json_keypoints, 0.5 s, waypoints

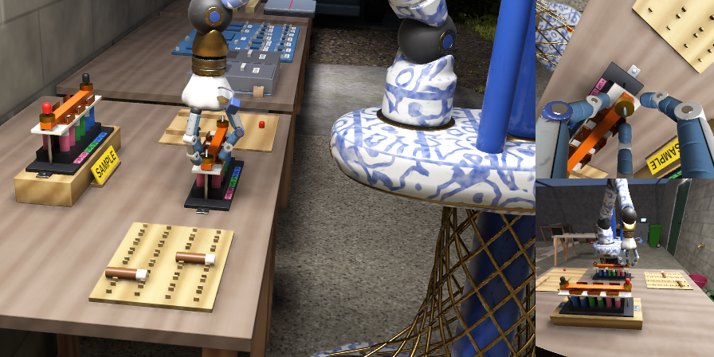R 456 221 105, 1 -1 -100, 99 13 1, 44, tips 0 -30 147, 26 15 147, -26 15 146. Base. Camera 265 1389 557, 6 -92 -39, -99 -9 5
{"arm": {"points": [455.2, 221.3, 225.1, 424.9, 216.3, 104.9, 487.9, 224.7, 105.4], "thumb": [0.0, -29.7, 146.6], "index": [25.9, 15.0, 146.7], "middle": [-25.6, 15.2, 146.3]}, "base": [0.0, 0.0, 0.000]}

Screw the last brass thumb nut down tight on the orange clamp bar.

{"arm": {"points": [455.2, 221.3, 223.1, 430.7, 217.2, 102.9, 482.1, 223.9, 103.4], "thumb": [0.0, -23.0, 146.6], "index": [19.8, 11.3, 146.7], "middle": [-20.8, 12.2, 146.3]}, "base": [0.0, 0.2, 0.000]}
